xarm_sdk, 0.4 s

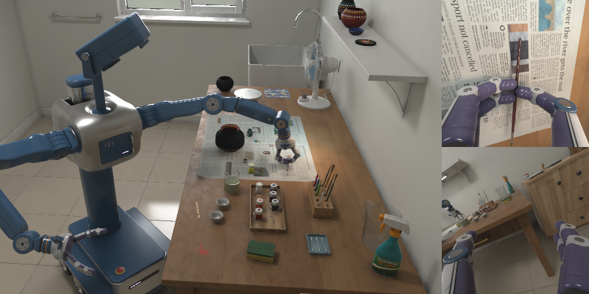R 581 -312 44, 67 72 -14, 63 -67 -40, 126, tips 0 -75 146, 12 74 147, -12 74 147. L 602 666 17, 12 18 -98, 77 61 21, 0, tips 0 9 130, 12 -6 132, -12 -7 130. Camera 1598 -669 1028, -65 58 -50, 66 75 1
right.set_servo_cartesian([581.0, -312.4, 44.0, -109.4, -65.1, -25.2])
right.set_gripper_position(850)
right.move_thumb(0.0, -74.9, 145.6)
right.move_index(11.5, 73.6, 146.7)
right.move_middle(-11.5, 73.6, 146.7)
left.set_servo_cartesian([602.0, 665.6, 17.1, 168.0, -3.7, 129.1])
left.set_gripper_position(0)
left.move_thumb(0.0, 9.2, 130.0)
left.move_index(11.5, -6.3, 132.0)
left.move_middle(-11.5, -7.4, 130.3)

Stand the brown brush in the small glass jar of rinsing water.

right.set_servo_cartesian([581.0, -312.5, 43.7, -109.4, -65.2, -25.3])
left.set_servo_cartesian([596.2, 660.3, 40.0, 168.1, -3.7, 129.2])
left.move_thumb(0.0, 3.6, 126.8)
left.move_index(11.5, -0.9, 129.0)
left.move_middle(-11.5, -4.3, 128.1)
